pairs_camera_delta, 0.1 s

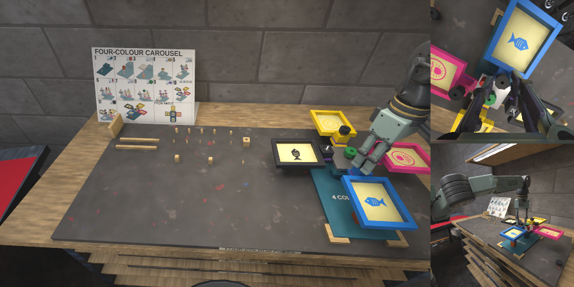R 383 44 518, 0 73 68, -91 28 -31, 35. Base. Camera 553, 0 -73 -68

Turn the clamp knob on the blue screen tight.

position x=+0 y=+0 z=+1 rotation rx=+0.0 ry=-19.4 rz=-18.0 grip=+7 | base forward=+0 left=+0 turn_left=+0.0
